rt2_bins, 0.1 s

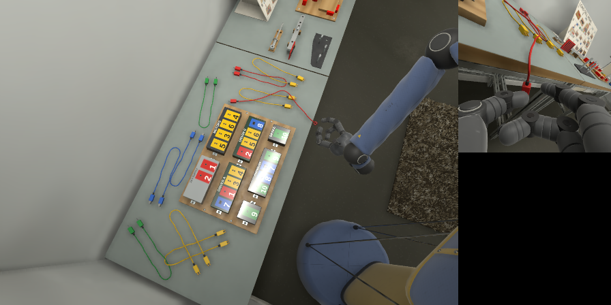R 662 -204 828, 92 -18 -36, 5 -84 54, 0, tips 0 -20 167, 15 19 178, -15 -25 119. Base. Camera 486 414 2005, 28 -16 -95, -62 -79 -5

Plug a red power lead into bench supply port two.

0 128 128 128 128 128 128 255 128 128 128 128 128 128 128 128 128 128 128 128
